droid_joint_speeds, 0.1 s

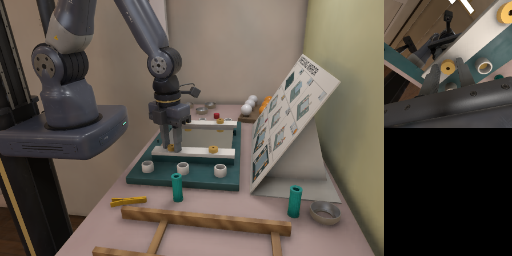R joints 7 36 118 0 27 112, 371 -36 65, 0 0 -100, 88 -48 0, 33. Torso joints 535. Base. Camera 558 -658 375, -19 91 -37, 98 18 -5

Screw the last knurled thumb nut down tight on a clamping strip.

[0.00, 0.03, -0.07, -0.03, 0.13, -2.18, 0.70, 0.000, 0.000, 0.000, 0.00]
